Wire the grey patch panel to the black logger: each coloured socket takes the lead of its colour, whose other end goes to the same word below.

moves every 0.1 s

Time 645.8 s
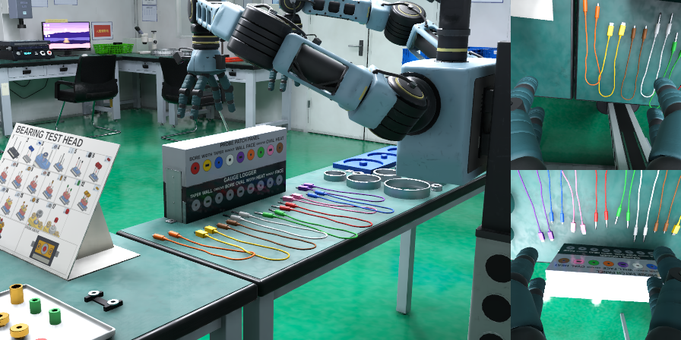C514 R522549692500600500441500419112t519434631i519566631m481566631r481434631e597508686 L470554610500600500558500581112t519566631i519434631m481434631r481566631e500512540

R501500499 L501499499
hold
hold
R502499500
R502499500
L502500500
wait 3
Rt500501500i500499500m500499500r500501500
Rt500512500i500488500m500488500r500512500
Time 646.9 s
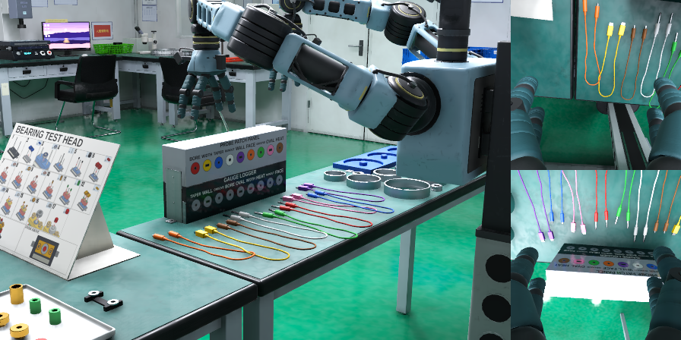C514 R522549692500600500441500419112t519435631i519565631m481565631r481435631e597508686 L471555610500600500558500581112t519566631i519434631m481434631r481566631e500512540

R501501499
Rt500511500i500489500m500489500r500511500
Rt500511499i500490499m500490499r500510499
Rt500511497i500490499m500490499r500510499
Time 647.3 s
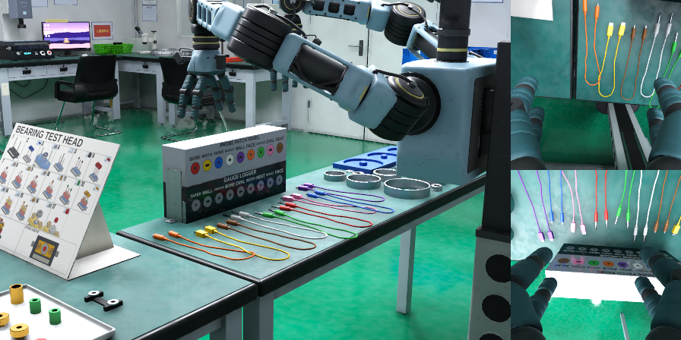C514 R522549692500600500441500419083t519451631i519550631m481550631r481450631e597508687 L471555610500600500558500581112t519566631i519434631m481434631r481566631e500512540

Rt500511492i500489495m500489495r500511495
Rt500516484i500488488m500488488r500512488
Rt500515484i500483483m500483483r500517483
Rt500512487i500486484m500486484r500514484
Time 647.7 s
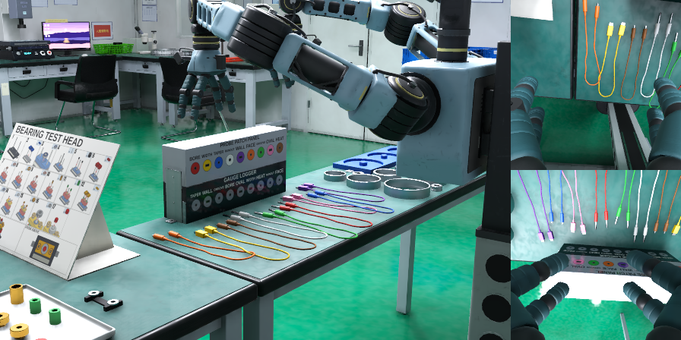C514 R522549692500600500441500419047t519470615i519533619m481533619r481467619e597508687 L471555610500600500558500581112t519566631i519434631m481434631r481566631e500512540

R502499500t500509492i500489488m500489488r500511488
R503499500t500508496i500492493m500492493r500508493
Rt500508498i500492496m500492496r500508496
Ri500492498m500492498r500508498
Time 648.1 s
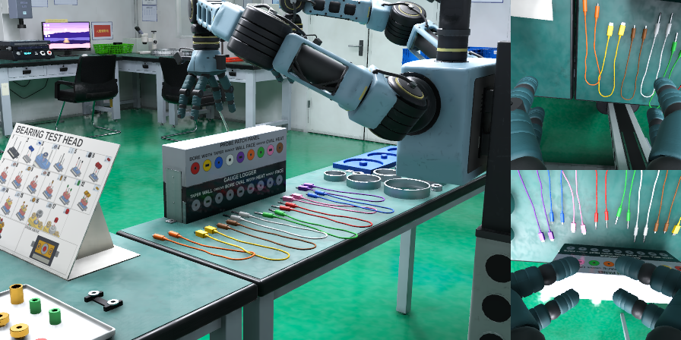C514 R522549692500600500441500419027t519480609i519523610m481523610r481477610e598508687 L471555610500600500558500581112t519566631i519434631m481434631r481566631e500512540

Rt500504499i500498498m500498498r500502498
Rt500501500i500496500m500496500r500504500
Rt500503499i500496498m500496498r500504498
Rt500500501i500498500m500498500r500502500
R502498499t500499500i500499500m500499500r500501500 L501497500
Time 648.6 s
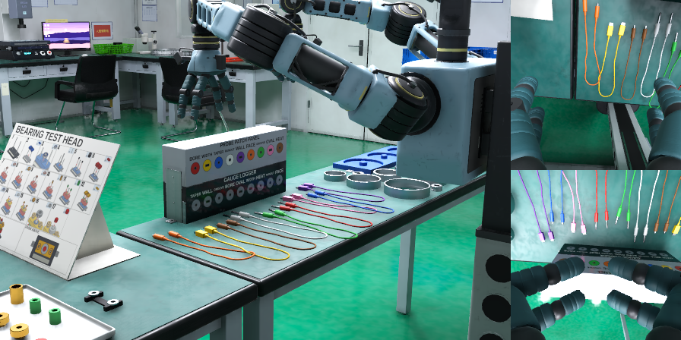C514 R522549692500600500441500419018t519483609i519518608m481518608r481482608e598508687 L471555610500600500558500581112t519566631i519434631m481434631r481566631e500512540

R502493499e498494499 L501492500e500493502
R502484499e498486499 L501484500e500485502
R501475499e498478499 L501476499e500478502
R501468499e497474498 L502468499e500473503
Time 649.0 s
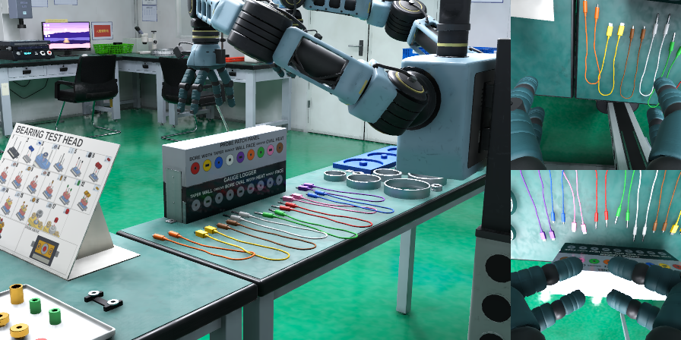C514 R522545692500600500441500419020t519482609i519518609m481518609r481482609e598504687 L470550610500600500558500581112t519566631i519434631m481434631r481566631e500509540

R501467499e497472498 L502467499e500472503
R502468500e497472498 L501468500e500471503
R502471500e498473499 L501471500e500472503
R502472500e498473499 L501472500e500473502
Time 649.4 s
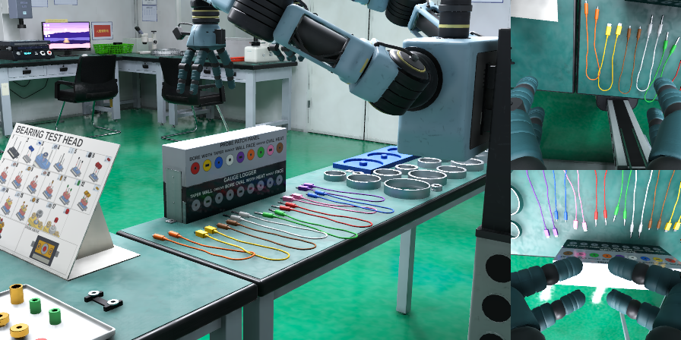C514 R522534692500600500441500419020t519482609i519518609m481518609r481482609e597495686 L470540610500600500558500581112t519566631i519434631m481434631r481566631e500499541

R501473500e498474499 L502472499e500473502
R501473499e498474500 L502473499e500474502
R501474499e498474500 L502473499e499474502
R502475499e499474501 L501475499e499474502
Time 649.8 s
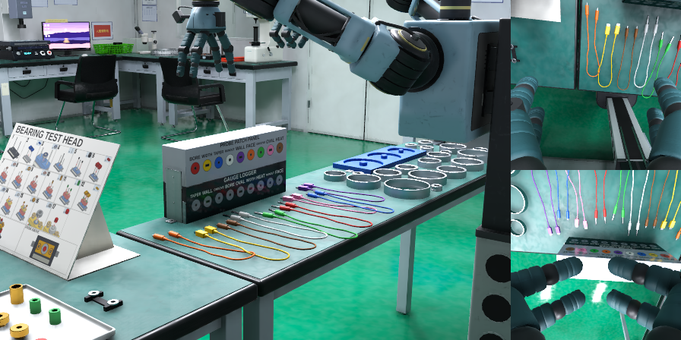C514 R522525692500600500441500419020t519482609i519518609m481518609r481482609e597486686 L470531610500600500558500581112t519566631i519434631m481434631r481566631e500490541

R502480500e499476502 L501480500e499476501
L501488500
hold
R501498499
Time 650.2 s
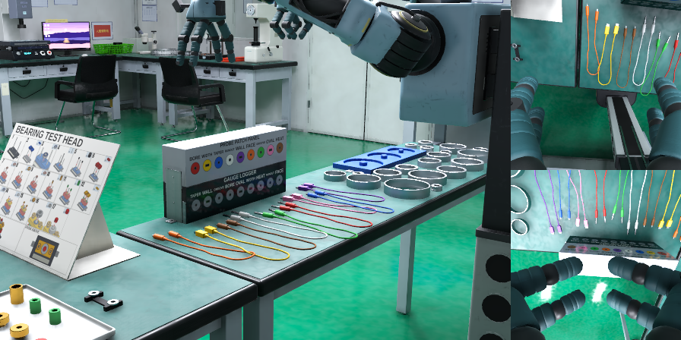C514 R522521692500600500441500419020t519482609i519518609m481518609r481482609e598479687 L471526610500600500559500581112t519566631i519434631m481434631r481566631e500484540

L501498499
hold
hold
hold
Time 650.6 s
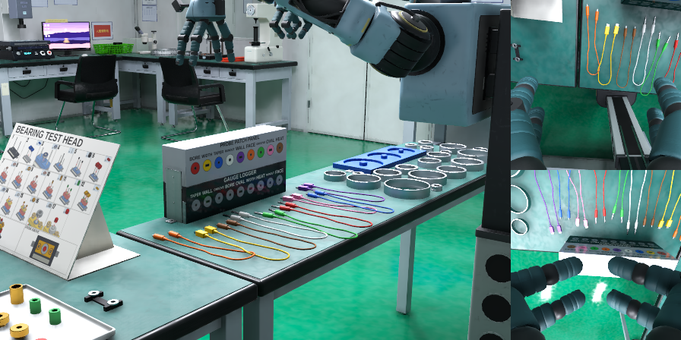C514 R522520692500600500441500419020t519482609i519518609m481518609r481482609e598479687 L470526610500600500558500581112t519566631i519434631m481434631r481566631e500484540

B501502503
B504508514
B509519530
B514529546
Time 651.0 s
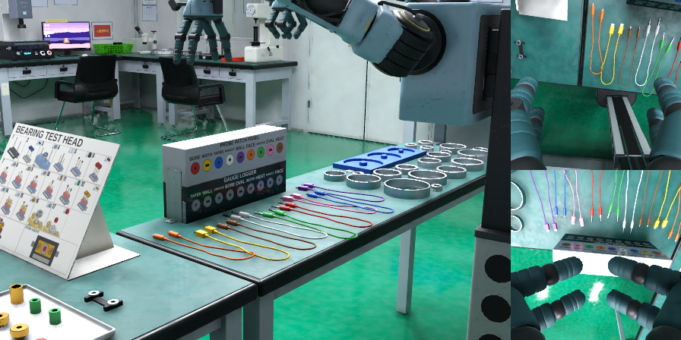C514 R516520688499600499445499417020t519482609i519518609m481518609r481482609e590479684 L468525604500600499555501583112t519566631i519434631m481434631r481566631e498484534

B518538558
B520543567
B521546572
B520546572
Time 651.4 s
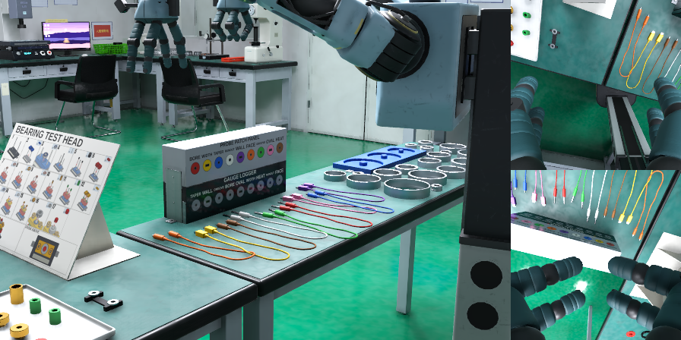C514 R479521657501600500461500408020t519482609i519518609m481518609r481482609e555479669 L447526566501600500539500592112t519566631i519434631m481434631r481566631e492484505

B519543567
B516537558
B513528545
B509518530
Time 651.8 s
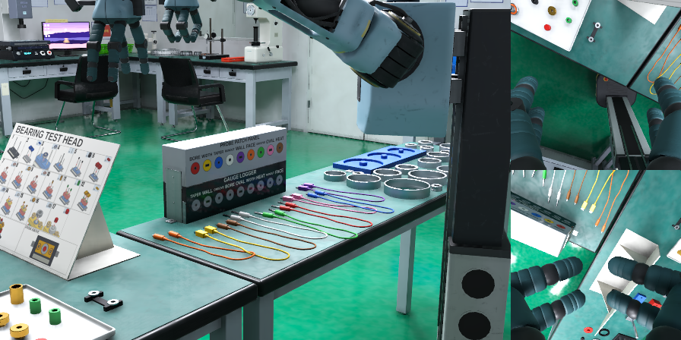C514 R454520624500600501477501403020t519482609i519518609m481518609r481482609e526479650 L438526529500600501523499597112t519566631i519434631m481434631r481566631e492484476

B504508513
hold
hold
hold
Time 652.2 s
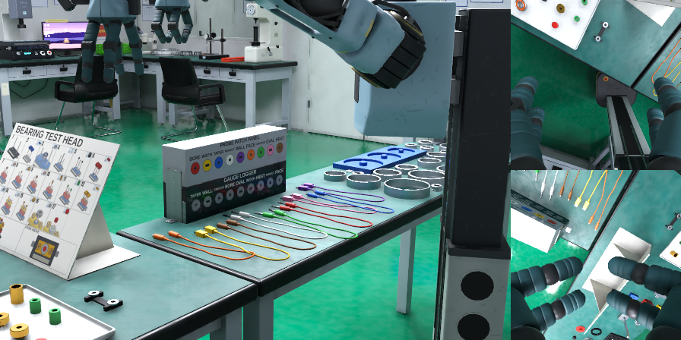C514 R452520621500600500479500402020t519482609i519518609m481518609r481482609e523479647 L438525526500600500521500598112t519566631i519434631m481434631r481566631e493483473

R500500497
hold
hold
hold
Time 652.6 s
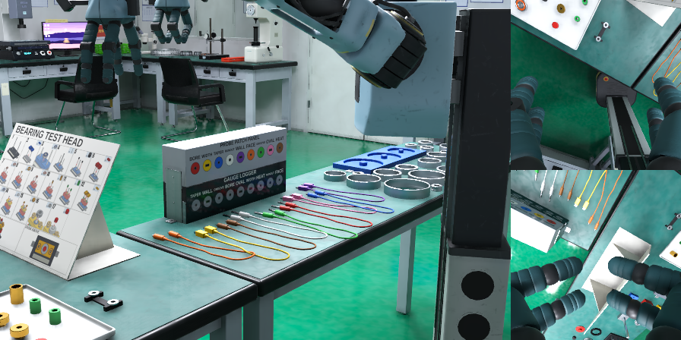C514 R451521620500600500479500402020t519482609i519518609m481518609r481482609e522479647 L437526525500600500520500598112t519566631i519434631m481434631r481566631e493484473

hold
hold
R502500499499499500500
R502502494495496500500
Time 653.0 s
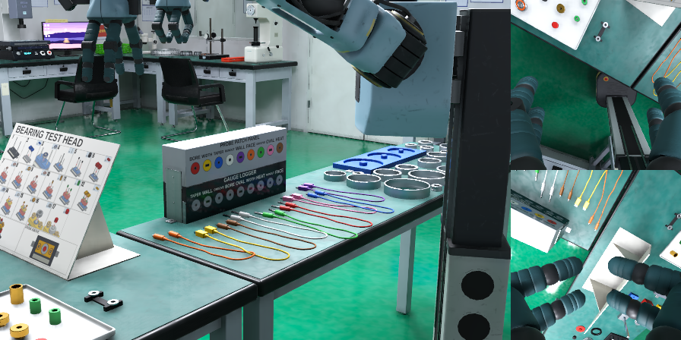C514 R452520621500600500479500402020t519482609i519518609m481518609r481482609e523479647 L438526525500600500520500598112t519566631i519434631m481434631r481566631e493484473

R502504487490492500500e500504504
R504505480484487501500e502505508
R506505473477483503500e504506512
R508502465470479505500e505508515
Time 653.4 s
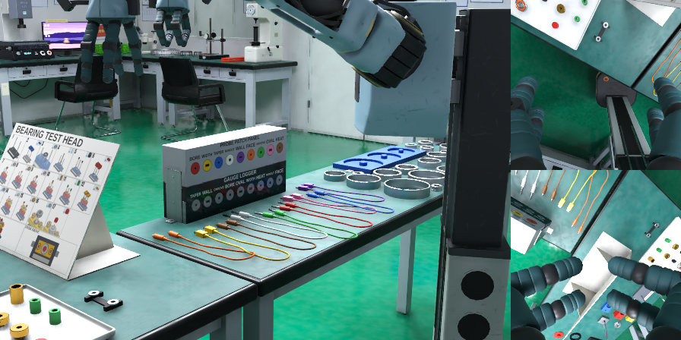C514 R452522614500599485492485401020t519482609i519518609m481518609r481482609e523480649 L437526525500600500520500598112t519566631i519434631m481434631r481566631e493484473

R509497458464477508500e507510518
R510488453458476511500e509512521
R509477452452477516500e511515525
R508464455447481521500e514517528
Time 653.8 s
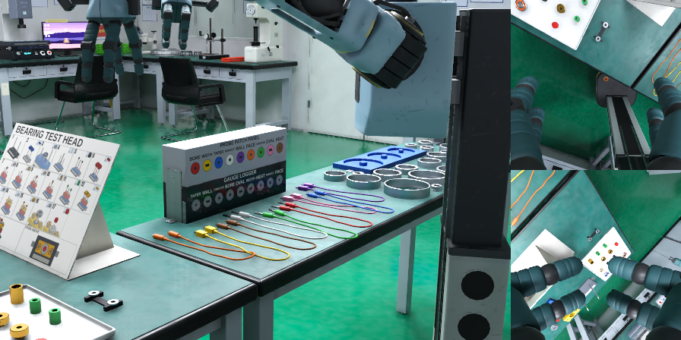C514 R454519599499583444521446419020t519482609i519518609m481518609r481482609e527483656 L437526525500600500520500598112t519566631i519434631m481434631r481566631e493484473

R505451463444488525500e518519530
R500440475443497528500e520521530
R492433492443507529500e524523531
R484431513446519529500e526524531
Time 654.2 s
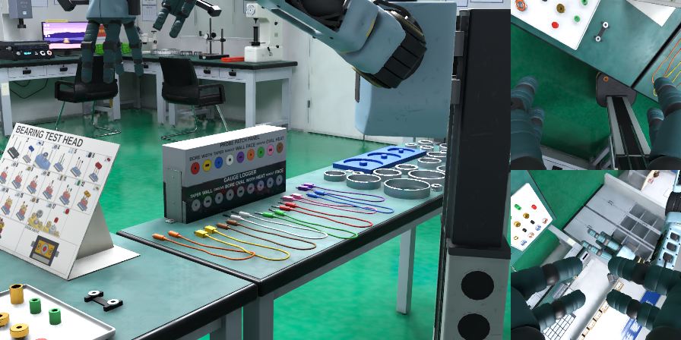C514 R454501587488533406548419465020t519481609i519518609m481518609r481482609e533489666 L437526525500600500520500598112t519566631i519434631m481434631r481566631e493484473

R476438535451530525500e529525530
R470453555458540518500e533526529
R468476570467546508500e536527527
R471504578476548497500e536528524
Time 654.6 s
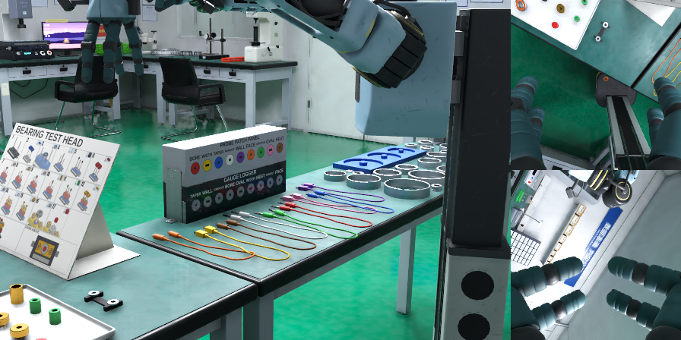C514 R444482602451479416559421485020t519481609i519518609m481518609r481482609e544497675 L437526525500600500520500598112t519566631i519434631m481434631r481566631e493484473

R479533578486545485500e541527522
R492558570495539475500e543527519
R510569565502531470500e548525516
R530571567509524469500e559527512
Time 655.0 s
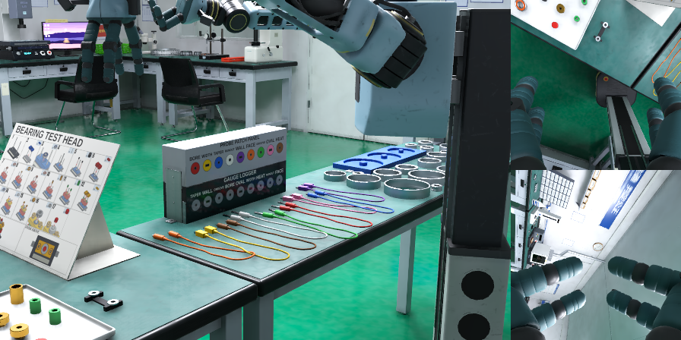C514 R439496627414486450531409472020t519481609i519518609m481518609r481482609e558506682 L437526525500600500520500598112t519566631i519434631m481434631r481566631e493484473

R546582573518518467500
R558602577526512462500
R570617577531507456500
R582619576531503452500
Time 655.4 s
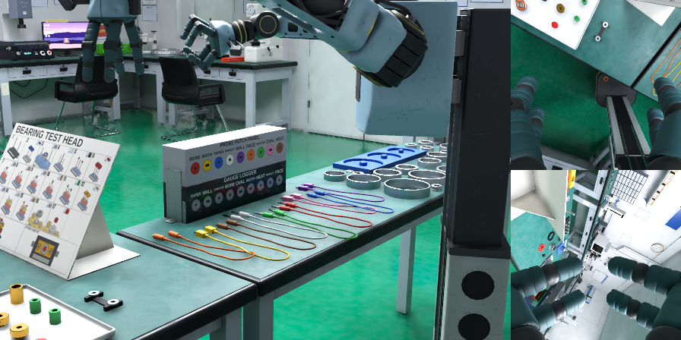C514 R455528652410531469488415449020t519481609i519518609m481518609r481482609e580515683 L438525525500600500520500598112t519566631i519434631m481434631r481566631e492484473

R595609572528501451500
R605593565525499451500e548504487
R611575557521498453500e542497486
R612557548517498455500
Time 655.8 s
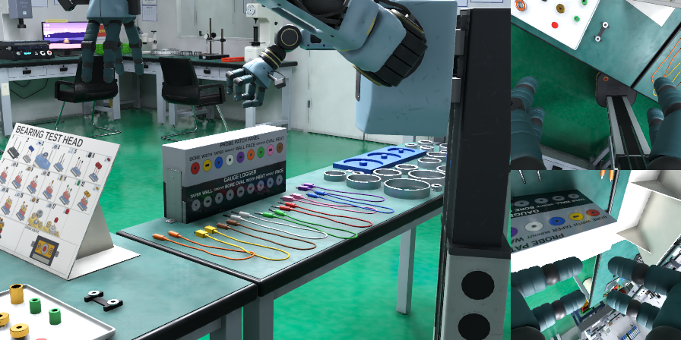C514 R488562674441579485452450428020t519481609i519518609m481518609r481482609e598518679 L437526526500600500520500598112t519566631i519434631m481434631r481566631e492483473

R606542539513498458500
R596528531510499462500
R583518526507500467500
R568510521506502473500
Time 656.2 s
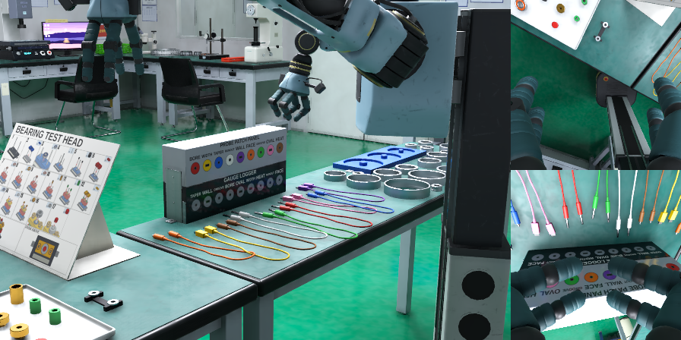C514 R522575686479598494439482423020t519481609i519518609m481518609r481482609e608515674 L438526525500600500520500598112t519566631i519434631m481434631r481566631e492484473

R551505517506503479500
R534502512505503485500
R519501507
hold
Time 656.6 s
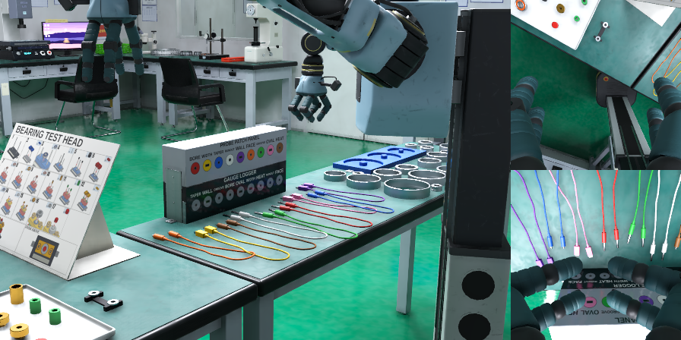C514 R536576690498600499435498424020t519481609i519518609m481518609r481482609e611513672 L438526525500600500520500598112t519566631i519434631m481434631r481566631e492484473

R503500501501501498500
hold
hold
hold
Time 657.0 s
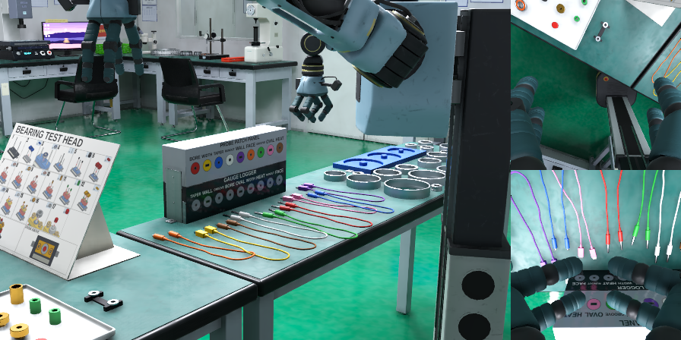C514 R537576691500600500434500425020t519481609i519518609m481518609r481482609e611512672 L438526525500600500520500598112t519566631i519434631m481434631r481566631e492484473

hold
R500499499
R500499498
hold
R500499498
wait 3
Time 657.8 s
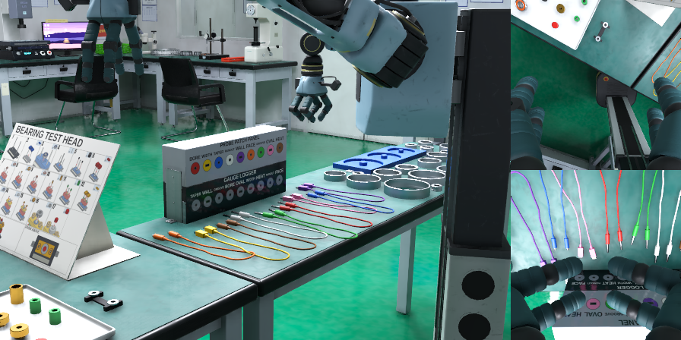C514 R536576690500600500434500425020t519481609i519518609m481518609r481482609e610512672 L437526525500600500520500598112t519566631i519434631m481434631r481566631e492484473

R502514502t500501500
R503529505t500502499i500497499m500497499r500503499
R504547508500499500500t500504500i500496500m500496500r500504500e491503506
R504557510500498500500t500502499i500497498m500497498r500503498e488505508
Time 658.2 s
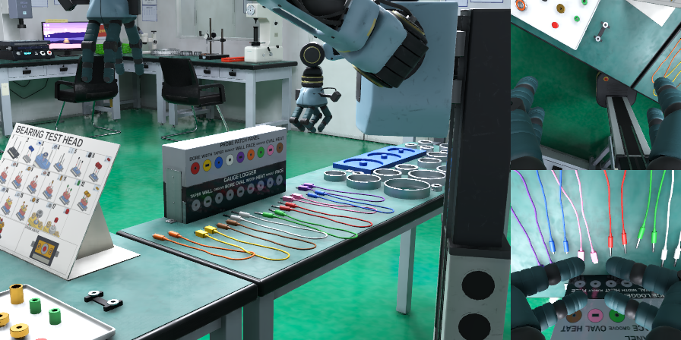C514 R537586692500600499435500424015t519484608i519515608m481515608r481485608e609512673 L438526525500600500520500598112t519566631i519434631m481434631r481566631e492484473

R504563511501497500500t500503501i500498501m500498501r500502501 L501500499
R505565512501497501500t500502499i500497499m500497499r500503499
R505563511501497501500t500499501i500501501m500501501r500499501
R505559511501497501500t500500501i500500501m500500501r500500501
